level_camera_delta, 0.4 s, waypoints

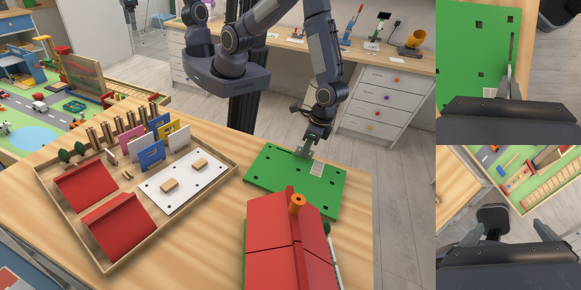R -398 295 1213, 0 100 0, -49 0 87, 110. L 330 528 612, -5 100 3, 50 0 87, 5. Base. Camera 1345, 3 65 76, 100 -4 0

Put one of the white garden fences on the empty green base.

R500500500500500500500 L499508500497500496495 B500500500
